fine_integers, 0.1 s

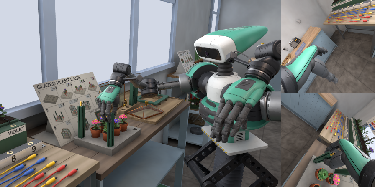R 561 15 160, 0 1 -100, 63 77 1, 17, tips 15 30 124, 23 62 125, 6 62 125, -10 43 56, -22 42 51. L 300 484 302, 0 1 -100, -91 -42 0, 96, tips 15 12 123, 21 -106 124, 4 -106 125, -13 -107 122, -28 -104 102. Base. Camera 648 1028 550, -20 -94 -26, -98 19 5
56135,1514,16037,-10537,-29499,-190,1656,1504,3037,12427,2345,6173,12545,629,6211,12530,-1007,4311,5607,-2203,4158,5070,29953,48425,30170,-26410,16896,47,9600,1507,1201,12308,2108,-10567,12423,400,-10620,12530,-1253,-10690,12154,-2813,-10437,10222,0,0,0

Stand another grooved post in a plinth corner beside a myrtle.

56138,1561,15903,-10541,-29502,-190,158,1562,4285,12078,2281,5488,12352,608,5607,12321,-1029,4254,5586,-2171,4157,5062,29946,48426,30172,-26409,16894,48,9600,1507,1201,12308,2108,-10567,12423,400,-10620,12530,-1253,-10690,12154,-2813,-10437,10222,4,4,0
